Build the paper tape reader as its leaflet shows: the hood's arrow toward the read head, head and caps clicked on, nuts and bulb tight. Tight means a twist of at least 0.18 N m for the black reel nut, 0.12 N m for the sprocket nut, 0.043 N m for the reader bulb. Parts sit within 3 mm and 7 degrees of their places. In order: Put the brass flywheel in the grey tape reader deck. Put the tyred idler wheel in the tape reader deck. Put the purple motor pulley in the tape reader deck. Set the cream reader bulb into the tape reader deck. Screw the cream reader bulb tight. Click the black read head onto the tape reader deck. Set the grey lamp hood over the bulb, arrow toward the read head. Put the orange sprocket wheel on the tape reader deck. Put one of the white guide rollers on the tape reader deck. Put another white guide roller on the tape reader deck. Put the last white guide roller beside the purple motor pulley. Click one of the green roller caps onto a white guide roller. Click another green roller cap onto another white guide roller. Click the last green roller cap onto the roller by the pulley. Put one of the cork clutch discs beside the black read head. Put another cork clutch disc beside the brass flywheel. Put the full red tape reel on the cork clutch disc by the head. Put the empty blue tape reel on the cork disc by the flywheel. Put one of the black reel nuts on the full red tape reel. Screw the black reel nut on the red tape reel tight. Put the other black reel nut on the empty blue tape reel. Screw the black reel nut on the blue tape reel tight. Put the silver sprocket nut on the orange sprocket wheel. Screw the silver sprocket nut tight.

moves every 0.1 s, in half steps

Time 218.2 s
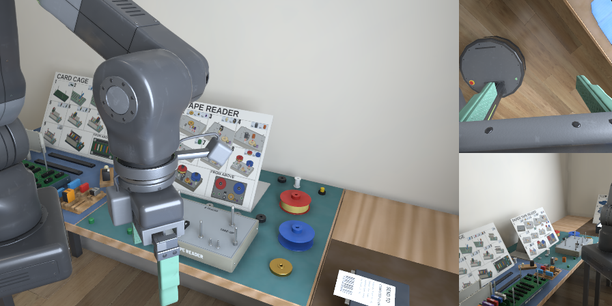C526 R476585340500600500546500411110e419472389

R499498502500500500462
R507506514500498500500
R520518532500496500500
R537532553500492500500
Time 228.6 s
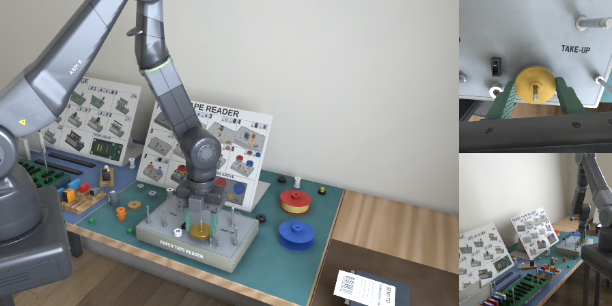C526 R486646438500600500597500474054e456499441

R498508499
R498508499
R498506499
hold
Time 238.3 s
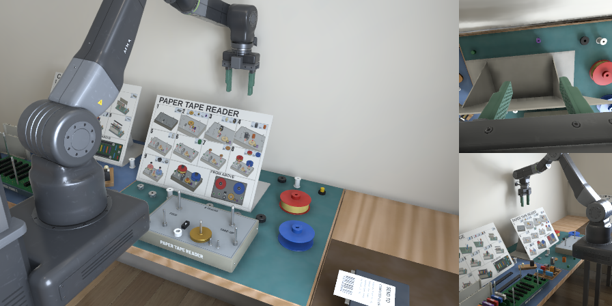C526 R510586546500600500591500458065e453491482

R501498492 B501499503
R500498494 B501500502
hold
hold
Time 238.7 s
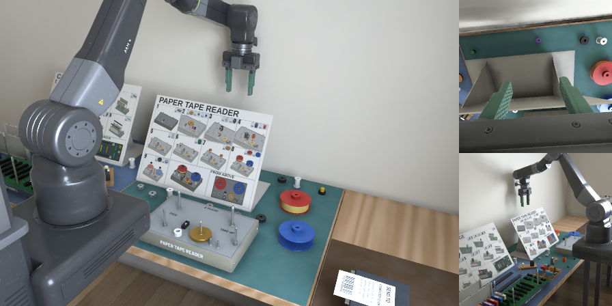C526 R510586545500600500591500458065e453491482

hold
R501500496500500500464
R520514488
R543532478503500499500
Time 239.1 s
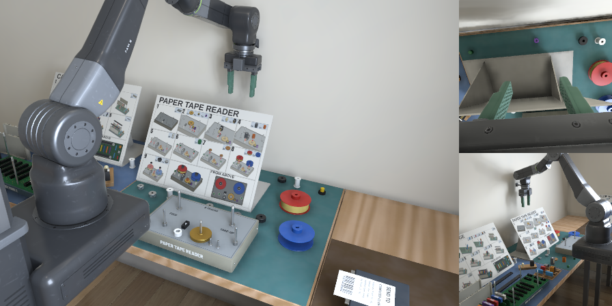C526 R512587545500600500591500458065e454492482

R571550468505500498500
R587562460506500496500
R596568454506500496500
R598570455508500497500
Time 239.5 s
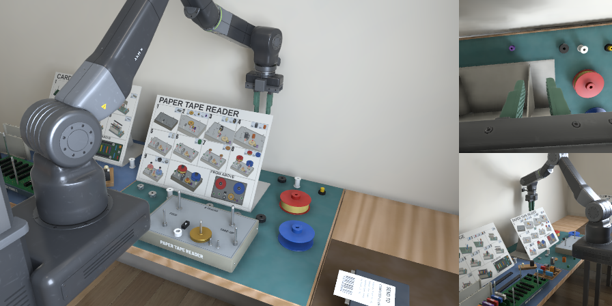C526 R532602536502600505591500458029e465498482

R598570455509500495500
R598570455509500495500
R597568457509500495500
R597570457510502496500
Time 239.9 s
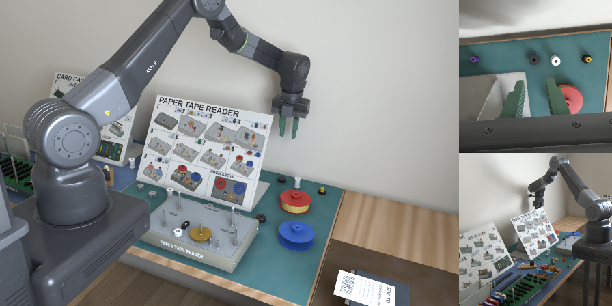C526 R554617526504599511591501458029e480509481

R595572456510502496500
R592576457509500495500
R587580460507500494500
R579584463507500494500
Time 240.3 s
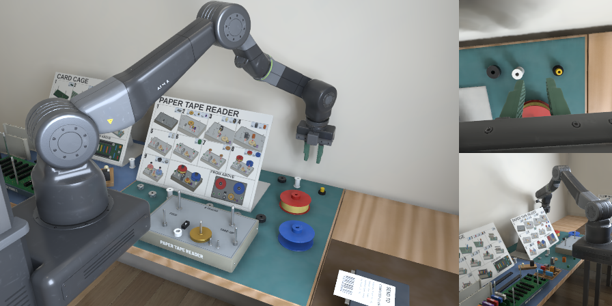C526 R571632518507598516591501458029e495525478

R563582471
R545574479503500497500
R524558488
R509540493
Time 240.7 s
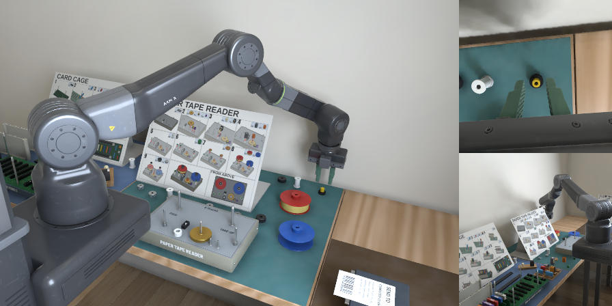C526 R582650513508598519591500458029e504540476

R501518498
hold
hold
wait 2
R496510500
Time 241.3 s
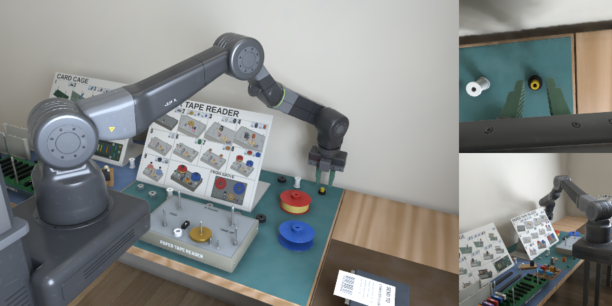C526 R583651513509598519591500458029e504542476

R496520500
R496522500
R498516499500500500471
R498508499
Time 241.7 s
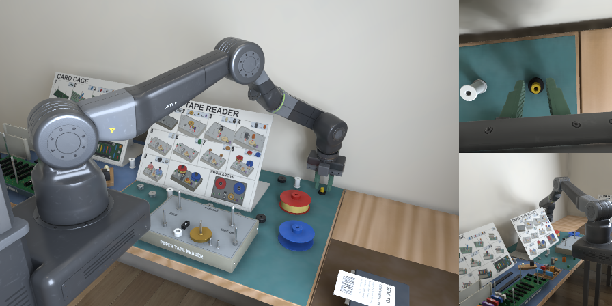C526 R582656513509598519591500458029e505545477

R498504499
hold
hold
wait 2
R496474499
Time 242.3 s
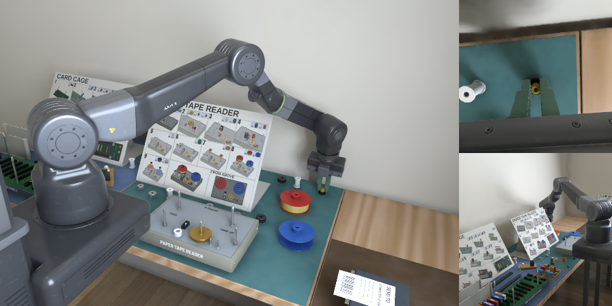C526 R582656513509598519591500458012e505546477

R492446493
R477422476
R458418455500496500500
R440432435500490500500
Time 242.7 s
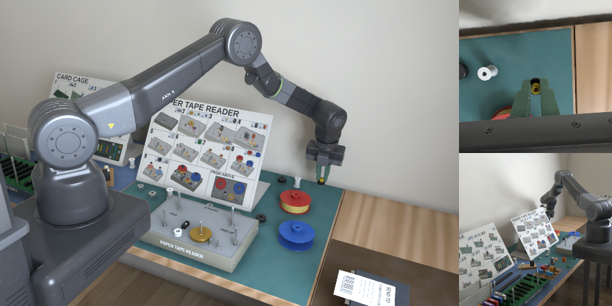C526 R579645510509598519591500458012e501530473

R426452421500484500500
R418472413500480500500
R417482411499476502500
R415492410499472502500
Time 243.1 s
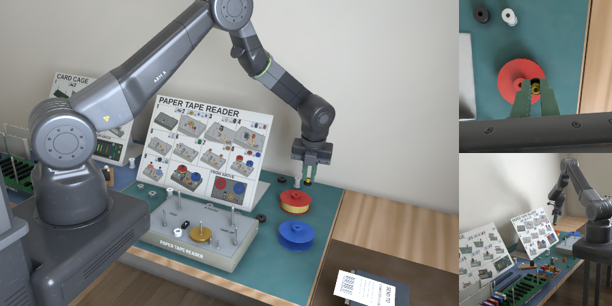C526 R563636493507598520595499470012e494512463

R415496412500470500500
R413498411500470500500
R412498413499470502500
R411498415499468502500
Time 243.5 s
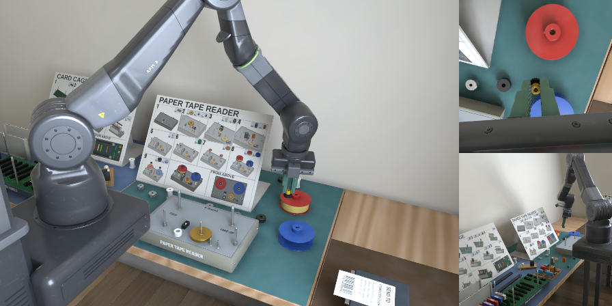C526 R543635472501598521600500494012e490501454

R411498415498468499500
R411498417498468499500
R407498420499468502500
R404500423499470502500
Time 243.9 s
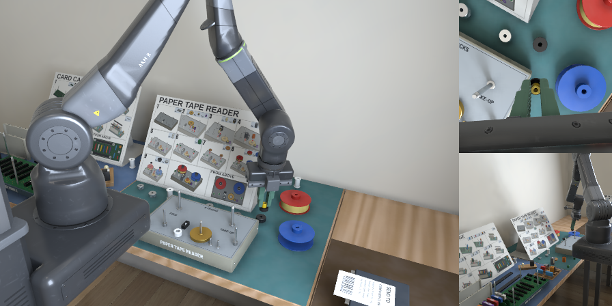C526 R524635454496598521598500518012e486494445

R403500425500472500500
R402500428500476500500
R404500433500478500500
R416502445498482499500
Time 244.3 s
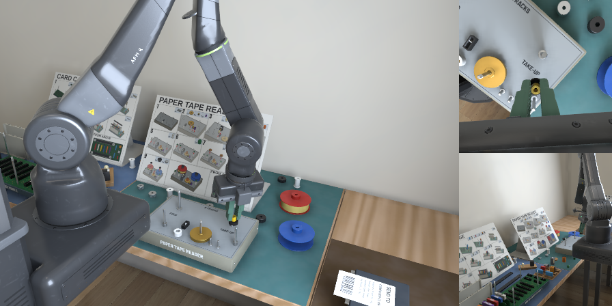C526 R503636439493598520593499536012e482489437

R432506455497488501500
R451508467499492502500
R470510479
R484510491
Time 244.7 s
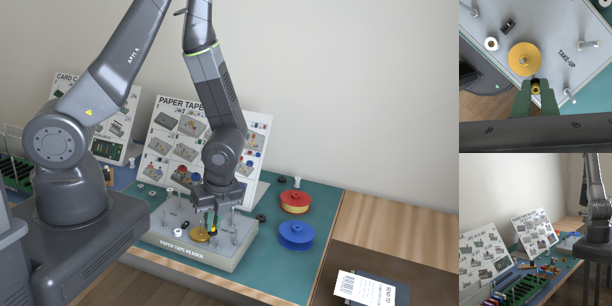C526 R492637431491598519591500542012e483488433

R494506498
hold
hold
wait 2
R499502502
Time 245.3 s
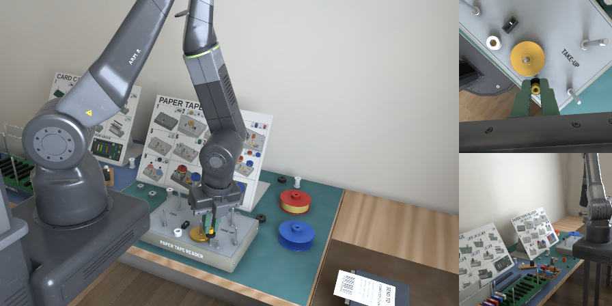C526 R492638431491598519591500542012e483489433

hold
hold
R497498501
hold
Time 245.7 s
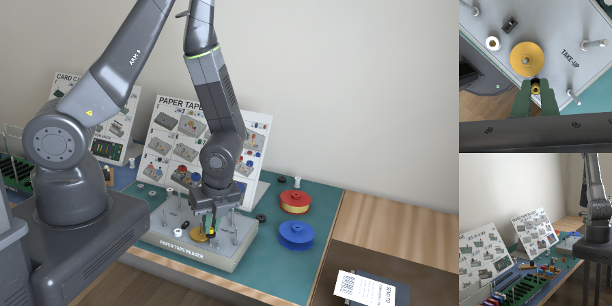C526 R492638431491598519591500542012e484489433

hold
R498502499
R498506499
R497508501
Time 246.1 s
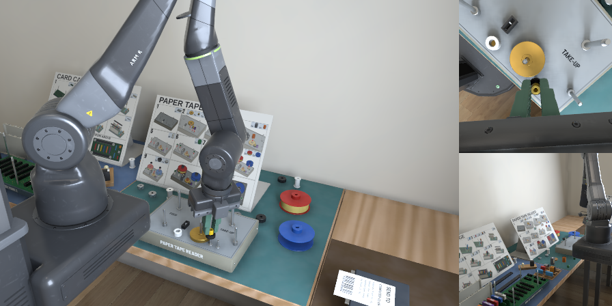C526 R492639431491598519591500542012e484490433

R497508501
R499508502
R500510500
R498510499
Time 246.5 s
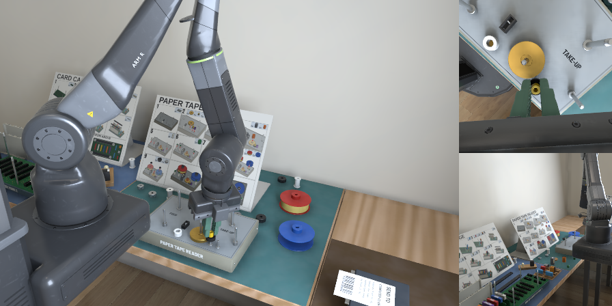C526 R492641431491598519591500542012e486492433

R498512499
R498510499
R497508501
R497508501
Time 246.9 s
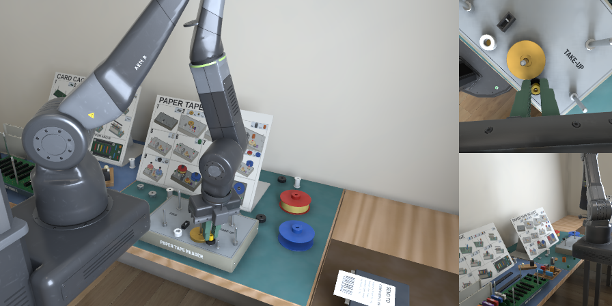C526 R492644431491598519591500542012e489494433

R497510501
R497508501
hold
hold
R497500501500500500510
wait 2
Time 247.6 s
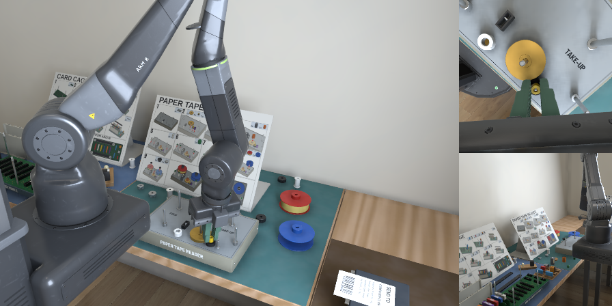C526 R492645431491598519591500542012e490495433

hold
hold
hold
R500496500
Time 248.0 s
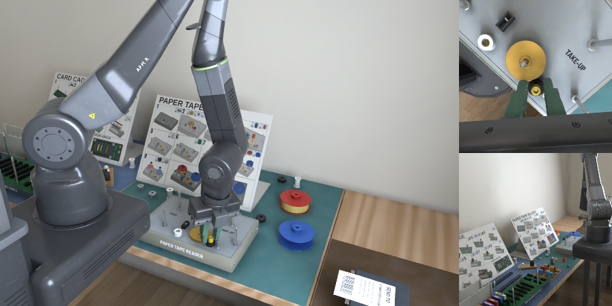C526 R491645432491598519591500542022e490495433

R501472498
R501444498
R501414507498496499500
R504398521498494499508
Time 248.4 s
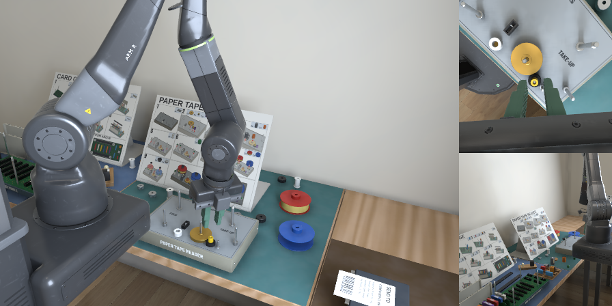C526 R492631432491598518590500544022e479486433

R506400550497490497500
R508414577495486496500
R511428597493482497500
R512436604493482497500
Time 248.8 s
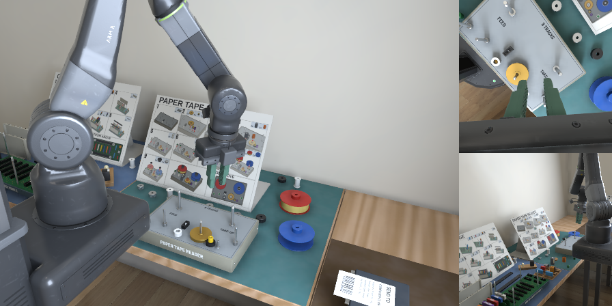C526 R495614449492599513585500553022e457474438

R511440606493480495500
R511440606494480493500
R511440608494482493500
R509442607495482496500
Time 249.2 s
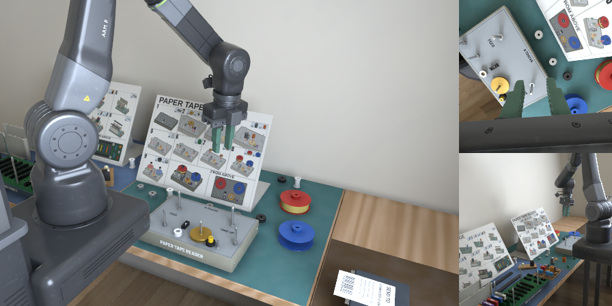C526 R497601472495600506576500565030e446471444

R511442606495482496500
R513442607496482494500
R515448607496480494500
R516456610495480496500
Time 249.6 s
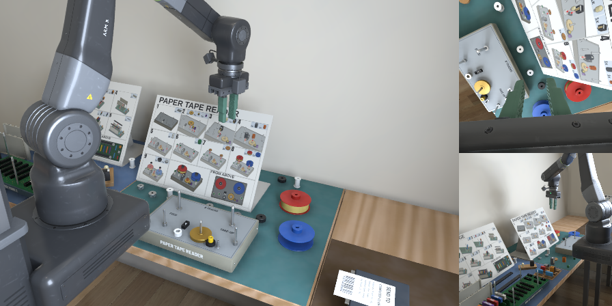C526 R501589495498600501566500575030e443472451

R520464611497482497500
R522472612499484497500
R524482611501484498500
R527490610501486498500
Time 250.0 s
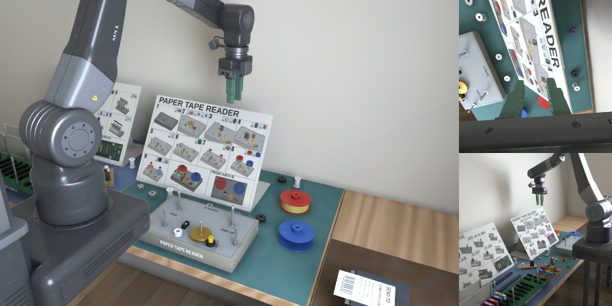C526 R506584520500600500557501582030e446478464

R527498605501486498500
R526506601502486501500
R524522591502488501500
R522544575503490499500
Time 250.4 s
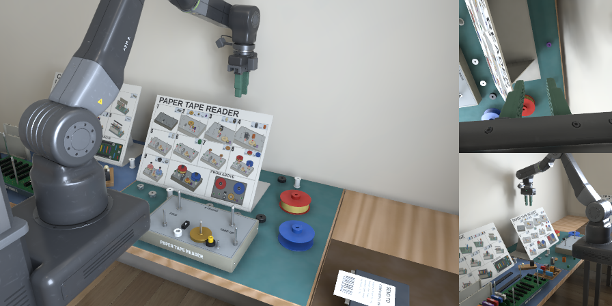C526 R512587541500600499549501587030e453489479

R514566551501492498500
R507580526
R503584510502498501500
R501582503
